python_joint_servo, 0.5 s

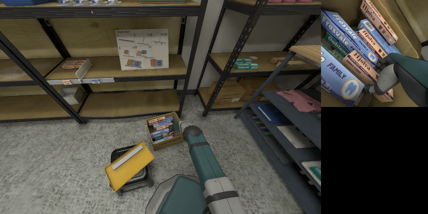R joints -43 90 57 10 -13, 507 429 115, -8 -26 -96, 57 78 -25, 45, tips 16 16 124, 21 77 126, 4 77 125. Torso joints 179. Base. Head 35 49. Camera 4 218 1129, 54 38 -75, 58 -81 0
arm.servo_j([-0.752, 1.576, 0.993, 0.175, -0.224])
arm.gripper.move(0.045)
arm.move_thumb(0.016, 0.016, 0.124)
arm.move_index(0.021, 0.077, 0.126)
arm.move_middle(0.004, 0.077, 0.125)
torso.move(0.179)
base.move(0.000, 0.000, 0.000)
head.move(0.618, 0.849)

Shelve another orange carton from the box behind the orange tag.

arm.servo_j([-0.753, 1.577, 0.991, 0.177, -0.224])
arm.gripper.move(0.033)
arm.move_thumb(0.015, 0.020, 0.124)
arm.move_index(0.021, 0.068, 0.126)
arm.move_middle(0.004, 0.068, 0.125)
head.move(0.617, 0.849)
